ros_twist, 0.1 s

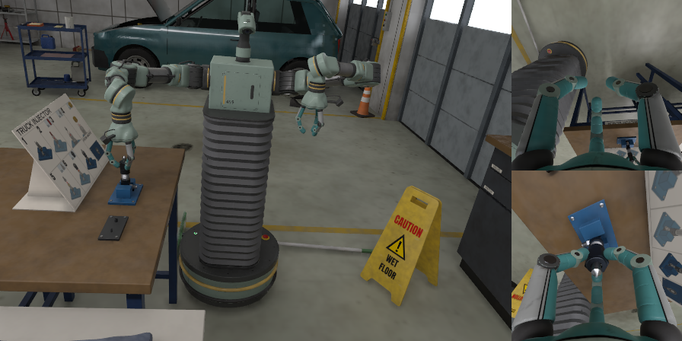R 604 -371 121, 0 0 -100, -76 -65 0, 27, tips 0 -21 146, 18 10 146, -19 12 146. L 417 271 224, 0 0 -100, 89 45 0, 33, tips 0 24 146, 21 -12 147, -22 -13 147. Base. Camera 1850 2 711, -90 5 -42, 2 100 8

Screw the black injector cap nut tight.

right_twist: {linear: {x: -0.003, y: -0.001, z: -0.002}, angular: {x: 0.00, y: 0.00, z: -1.99}}
right_gripper: {position: 0.012}
right_thumb: {thumb_x: 0.000, thumb_y: 0.000, thumb_z: 0.000}
right_index: {index_x: 0.000, index_y: 0.000, index_z: 0.000}
right_middle: {middle_x: 0.000, middle_y: 0.000, middle_z: 0.000}
left_twist: {linear: {x: 0.000, y: 0.000, z: 0.000}, angular: {x: 0.00, y: 0.00, z: 0.00}}
left_gripper: {position: 0.034}
left_thumb: {thumb_x: 0.000, thumb_y: 0.000, thumb_z: 0.000}
left_index: {index_x: 0.000, index_y: 0.000, index_z: 0.000}
left_middle: {middle_x: 0.000, middle_y: 0.000, middle_z: 0.000}
cmd_vel: {linear: {x: 0.000, y: 0.000}, angular: {z: 0.00}}
